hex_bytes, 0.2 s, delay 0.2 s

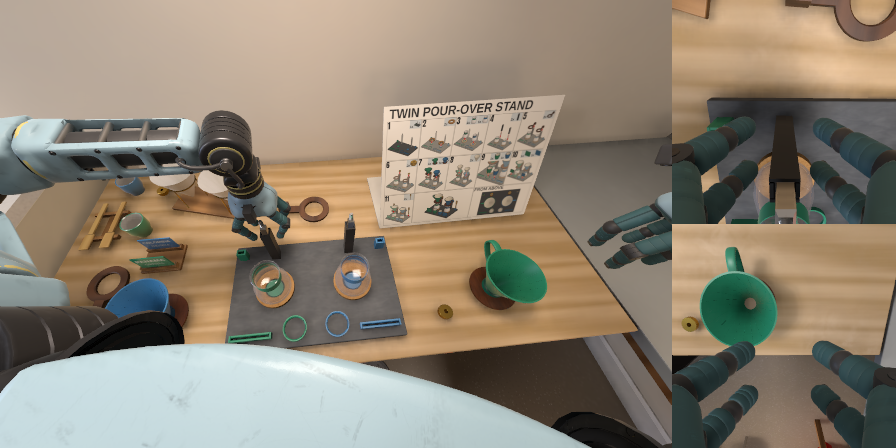R 434 316 157, 0 100 0, 99 0 10, 40, tips 19 -28 131, 19 28 131, -19 29 131, -19 -28 131. L -152 436 269, 0 100 0, 100 0 10, 40, tips 18 28 131, 19 -28 131, -19 -28 131, -19 28 131. Base. Head 12 57. Camera 1336, 0 84 54, 100 0 0

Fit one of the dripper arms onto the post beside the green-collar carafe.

800800800800800800A4B8008008008008008008008008008008008008007FC726800800800A47800800800800800800800800800800800800800800800800800
